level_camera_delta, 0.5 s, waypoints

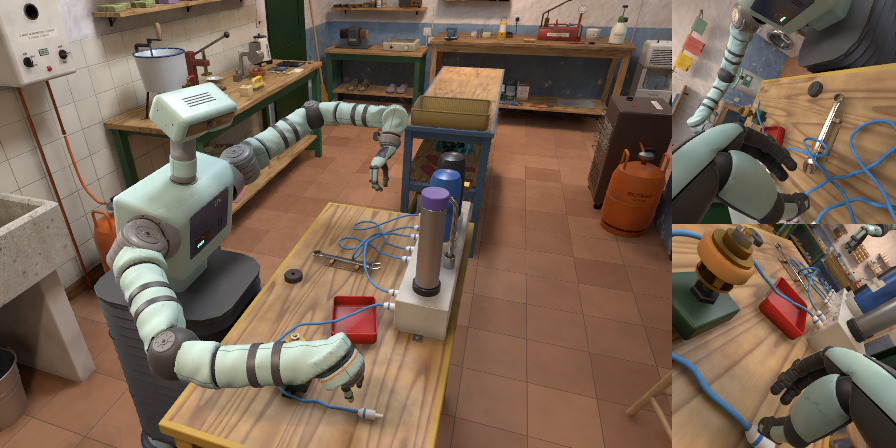R 18 737 619, 8 100 -3, 30 0 95, 22, tips 13 22 105, 20 57 105, 5 57 105. L 125 600 1250, 16 98 -13, 62 0 79, 22, tips 13 -22 104, 20 -57 105, 5 -57 105. Base. Camera 1662, -1 50 86, 100 2 0

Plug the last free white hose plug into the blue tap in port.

R498552496499500495499t500499500i500501500m500500500 L500500500499501500501t500501500i500500500m500499500 B500500500
